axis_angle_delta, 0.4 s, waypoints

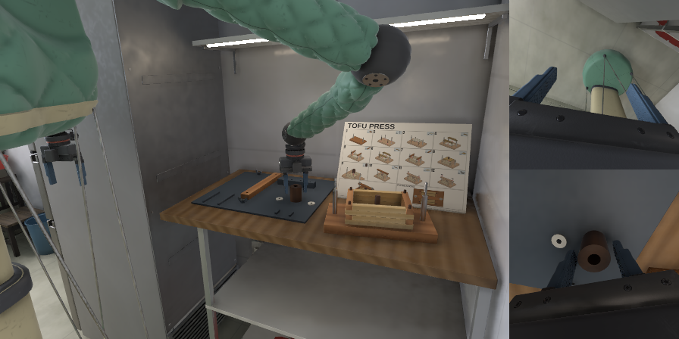R 684 -462 851, 0 0 -100, 29 -96 0, 57. L 366 228 965, 0 0 -100, 0 -100 0, 110. Base. Camera -425 -631 1265, 92 27 -28, 26 -96 -5

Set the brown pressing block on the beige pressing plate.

right position: -0.2 -0.5 0.6; rotation: -0.49 -0.78 0.39 0.1; gripper: 0.0
left position: 0.0 0.0 0.0
base: 0.0 0.0 0.0
